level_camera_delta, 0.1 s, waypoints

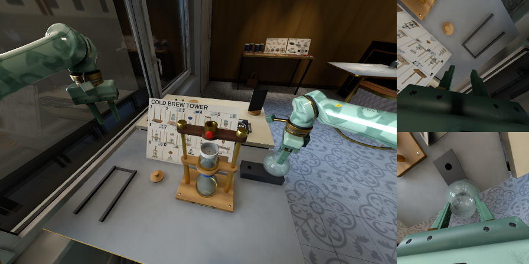R 317 391 339, 0 100 0, 49 0 87, 53. L -306 252 381, 0 100 0, -94 0 -34, 38. Base. Head 17 39. Camera 535, 0 63 78, 100 0 0

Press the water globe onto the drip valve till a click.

R486446502499500499490 L500500499 B500500500 E500501
